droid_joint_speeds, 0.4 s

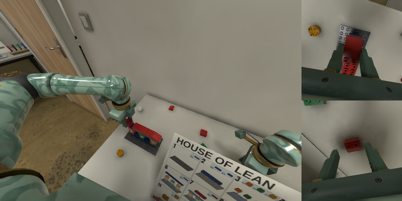R joints 101 66 -117 124 -129 81 -19, 391 -297 807, 0 0 -100, 84 -54 0, 52. L joints 90 57 -89 129 115 -106 8, 391 220 883, -1 0 -100, 99 -14 -1, 31. Torso joints 265. Base. Camera 173 26 1302, 66 23 -71, 32 -95 0

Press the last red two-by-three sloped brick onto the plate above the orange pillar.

[0.00, 0.00, 0.00, 0.00, 0.00, 0.00, 0.00, 0.53, -0.03, -0.07, -0.01, -0.05, -0.06, 0.01, -0.01, 0.81, 0.000, 0.000, 0.000, 0.000]
